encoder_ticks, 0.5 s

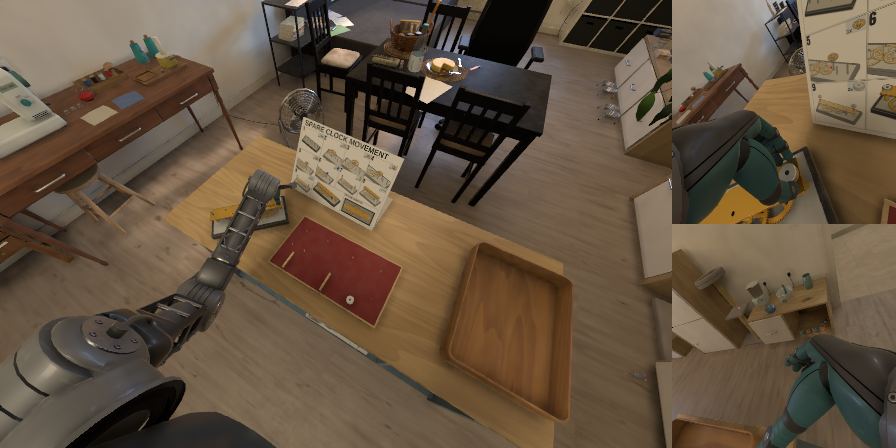R joints -56 11 68 144 54 -58 86, 255 -553 293, 78 25 -57, 9 -95 -29, 96, tips 15 -12 123, 21 106 124, 4 106 125, -13 107 122. L joints 8 22 14 93 -5 -78 43, 516 543 92, 0 -1 -100, -55 -84 0, 28, tips 15 -26 125, 24 -68 125, 7 -69 125, -10 -40 66. Torso joints 417. Base. Head 36 59. Camera 215 40 786, 42 31 -85, 59 -81 0
1413,2168,2826,3685,2667,1388,3031,96,15,-12,123,21,106,124,4,106,125,-13,107,122,2137,2302,2212,3105,1993,1156,2542,28,15,-26,125,24,-68,125,7,-69,125,-10,-40,66,417,0,0,2048,2458,2716

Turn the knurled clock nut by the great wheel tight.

1412,2167,2826,3685,2668,1389,3030,96,15,-12,123,21,106,124,4,106,125,-13,107,122,2091,2355,2224,3116,2150,1237,2369,19,15,-26,124,24,-59,125,7,-59,126,-10,-40,66,417,0,0,2048,2457,2716
